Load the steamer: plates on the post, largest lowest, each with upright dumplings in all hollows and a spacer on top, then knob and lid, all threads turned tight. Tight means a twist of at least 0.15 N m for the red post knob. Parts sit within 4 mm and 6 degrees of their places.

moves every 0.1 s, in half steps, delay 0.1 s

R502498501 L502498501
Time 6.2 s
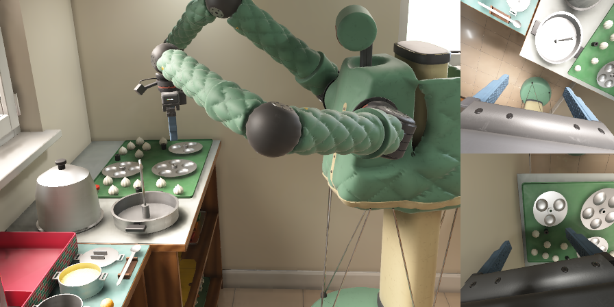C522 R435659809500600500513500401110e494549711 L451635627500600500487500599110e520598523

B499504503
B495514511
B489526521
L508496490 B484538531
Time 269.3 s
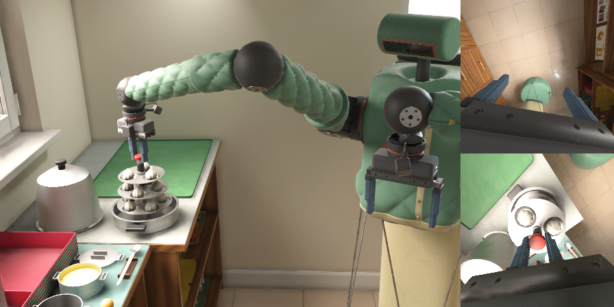C522 R421661642500600500572499430030e513576564 L575635485500600500416500554110e699598471

R500500504500608500500
R500500504502606501500e493566469
R499500504502610501500
R499500504502606501500e495560474
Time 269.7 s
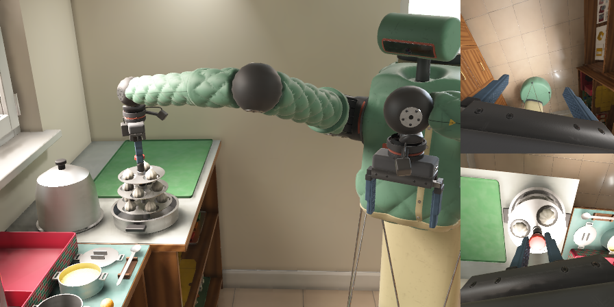C522 R421661642500600499502499400030e511587559 L575635485500600500416500554110e700598471

R499500504502606501500
R499500504502608501500e496558479
R500500504502608501500
R500500504502608501500
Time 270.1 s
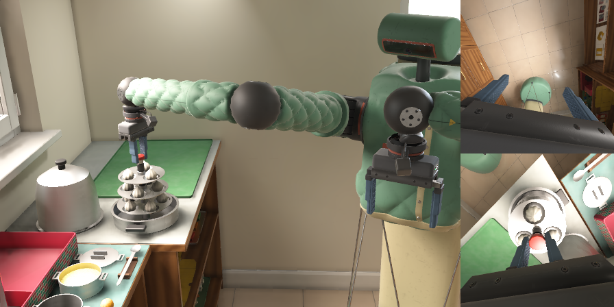C522 R421662642500600499432499427030e510596556 L575635485500600500416500554110e699598471

R500500504502608501500e493554486
R500500504501608498500
R500500504501608498500
R500500504503608499500e494552489
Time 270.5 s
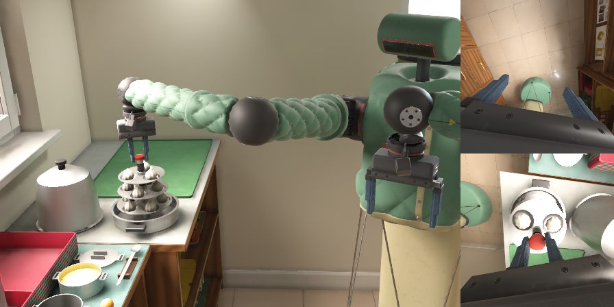C522 R421662642499600500400499496030e509605554 L575635485500600500416500554110e700598471

R500500504503606499500
R500500504500606500500
R500500504500606500500e493542495
R500500504500608500500
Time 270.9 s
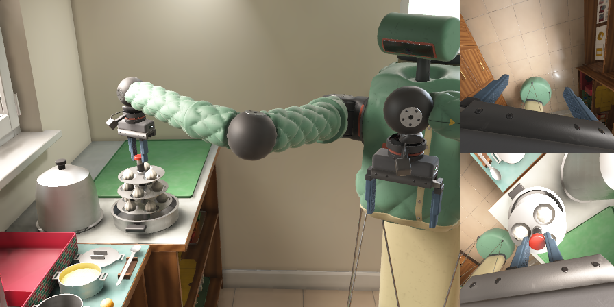C522 R420662642500600500425500566030e507612553 L575635485500600500416500554110e700598471

R500500504500606500500
R500500504500610500500e495538496
R500500504500606500500
R500500504500608500500
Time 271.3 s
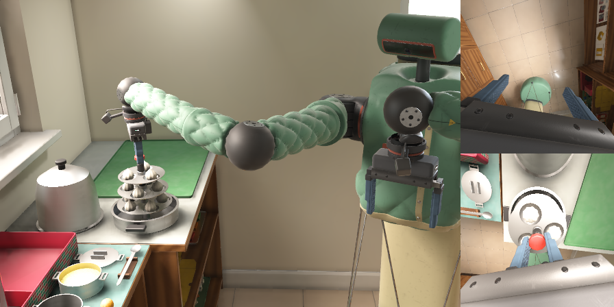C522 R420662642500600500492500600030e506618553 L575635485500600500416500554110e700598471

R500500504500608500500e494538498
R500500504500600500500
R501500503500566500500
R501500503500526500500
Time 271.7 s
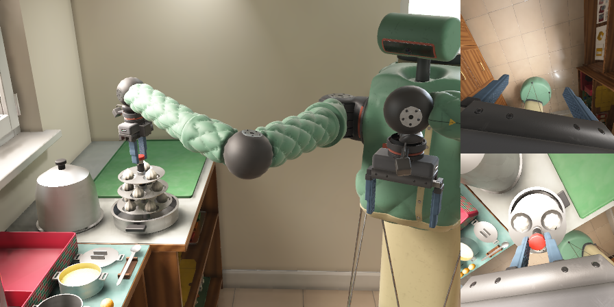C522 R420662642500600500555499584030e505623552 L575635485500600500416500554110e700598471

hold
hold
R501498503500500500510
R501498503498492499508
R503498503498456499500e505492498
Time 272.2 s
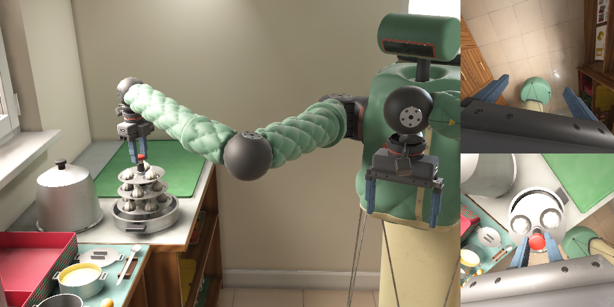C522 R420662642500600500556499583032e505623553 L575635485500600500416500554110e699598471

R501496503500418500500
R501496503500398500500e510482496
R501496503500394500500
R501496503500394500500
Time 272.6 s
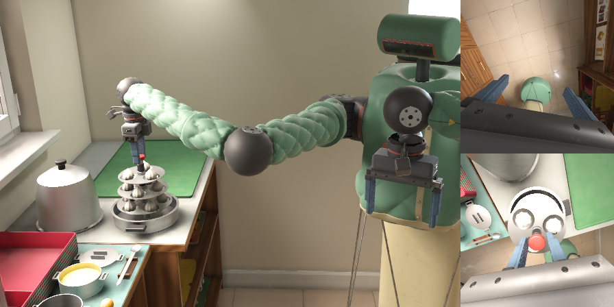C522 R420662642501600500501500600038e506618553 L575635485500600500416500554110e699598471

R502498501500394500500e513482494
R502498501500396500500
R501496503500394500500e512474498
R501496503500392500500
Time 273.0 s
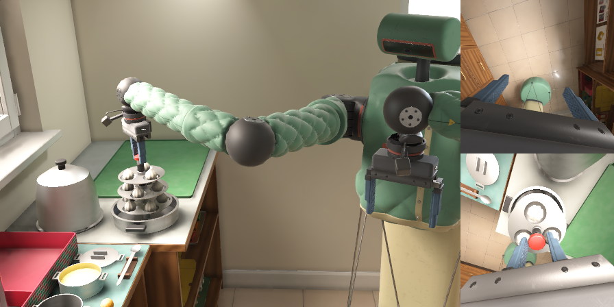C522 R421662642500600501432500573038e507612553 L575635485500600500416500554110e699598471

R502496501499392502500
R502498501498392499500e508474501
R501498503500394500500
R501496503500394500500e507474503
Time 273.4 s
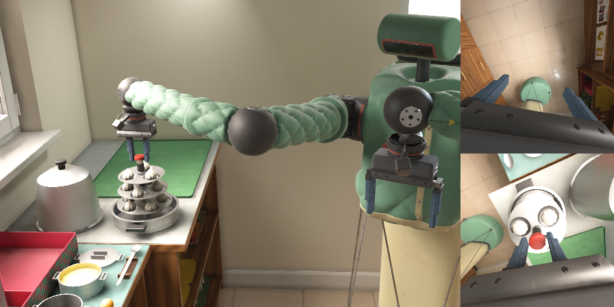C522 R420662642500600500400500504038e508605554 L575635485500600500416500554110e699598471

R502498501500392500500
R500498500500392500500e509468506
R501498503500394500500
R501496503500392500500e507464509
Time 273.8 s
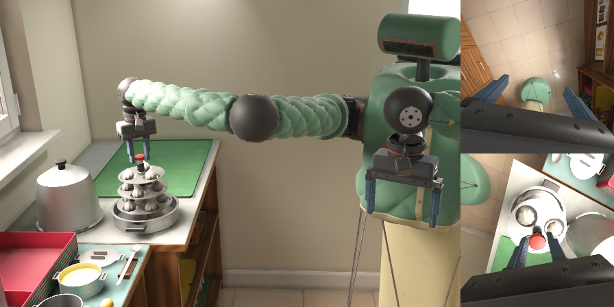C522 R420662642499600500426500433038e510597556 L575635485500600500416500554110e699598471

R501496503500394500500
R502496501500394500500e509464510
R501498503500394500500
R501498503500396500500e507462514
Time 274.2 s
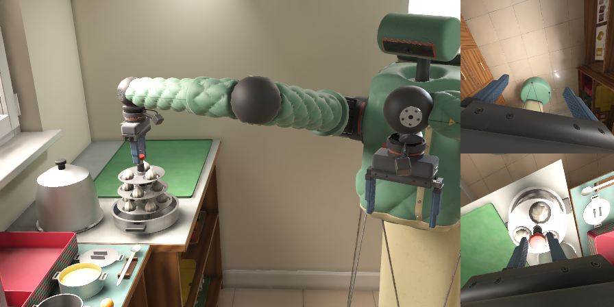C522 R420662642500600500503500400038e511588559 L575635485500600500416500554110e699598471

R501498503500392500500
R502496501500392500500e508458518
R502496501500394500500
R502496501500394500500e506458522
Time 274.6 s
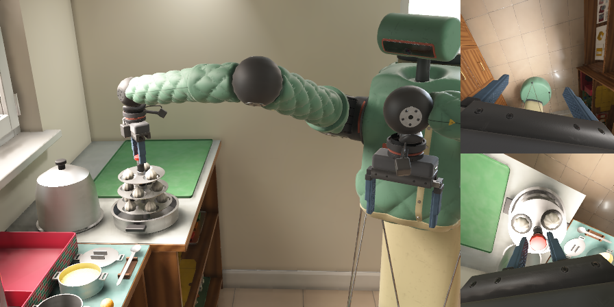C522 R421662642500600499566500425038e513577564 L575635485500600500416500554110e699598471

R501498503500396500500
R501496503500394500500e506454528
R501498503500402500500
R502496501500436500500
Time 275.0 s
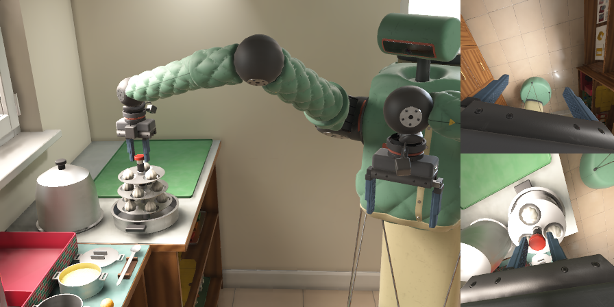C522 R421662642501600500600499499038e514565571 L575635485500600500416500554110e699598471

R502498501500474500500
R500498500
R499498502500500500462
hold
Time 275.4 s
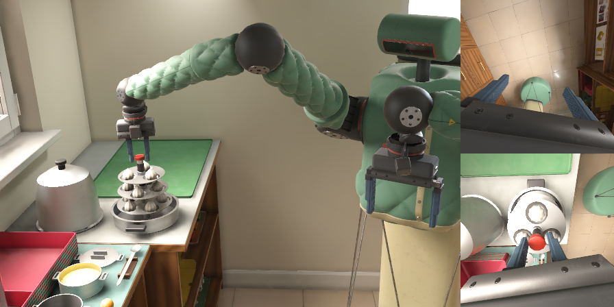C522 R420662642501600500599499511038e514564572 L575635485500600500416500554110e699598471

hold
hold
R502496501499508502500
R502498501499544502500e496530477
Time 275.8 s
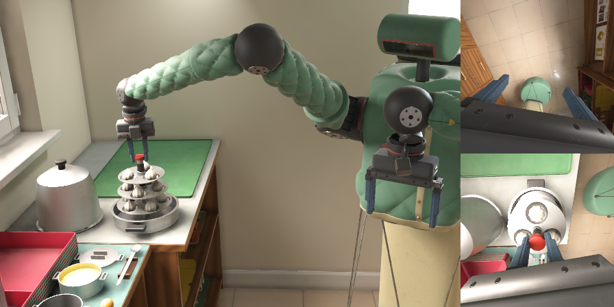C522 R420662642501600500599499510030e514564572 L575635485500600500416500554110e699598471

R502498501500582500500
R502498501500602500500e493564458
R501498503502606501500
R501498503502606501500e493566465
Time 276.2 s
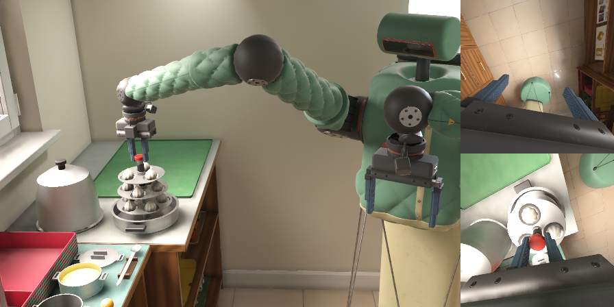C522 R421662642501600499584499446030e513574565 L575635485500600500416500554110e699598471

R501498503502608501500
R499498502499608502500
R499498502501608503500e494562472
R499498504502606501500
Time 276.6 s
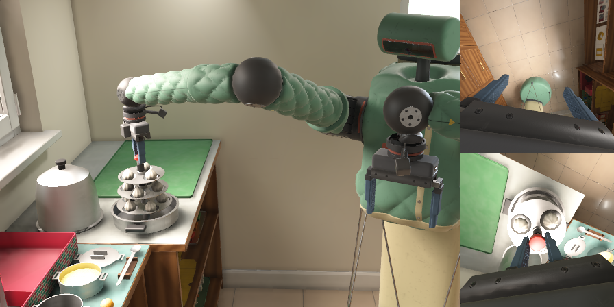C522 R421662642500600499531499405030e512585560 L575635485500600500416500554110e699598471

R499498504502606501500
R499498504502606501500e494558478
R499498504502608501500
R500498504502608501500
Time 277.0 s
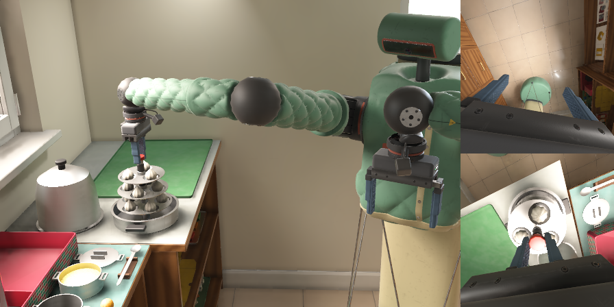C522 R421662642500600499456499410030e510595556 L575635484500600500416500554110e700598471

R500498504502608501500e496554483
R500498504502606501500
R500498506503608499500
R500498506501608498500e494550489
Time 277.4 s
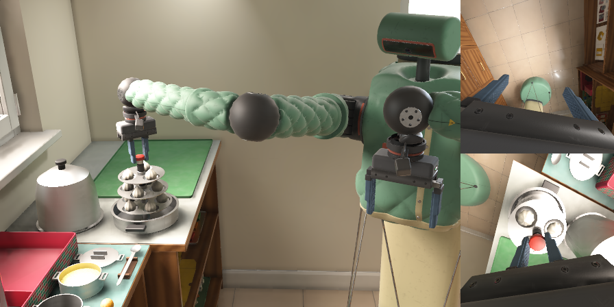C522 R420662642499600500403499476030e509604554 L575635485500600500416500554110e700598471

R501498507501606498500
R501498507501606498500e495544491
R502498505501608498500
R502498505501606498500e494544493
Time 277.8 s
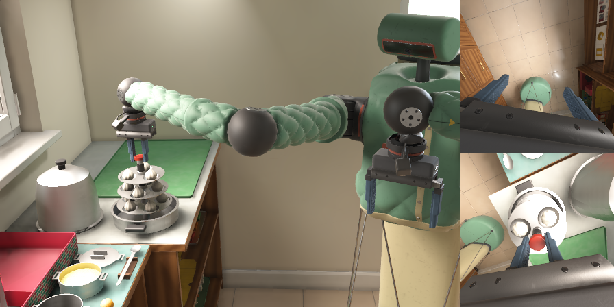C522 R420662642499600500409499542030e508611553 L575635484500600500416500554110e700598471

R502498505501606498500
R502498505501606498500e495534496
R504498506501608498500
R504498506500608500500
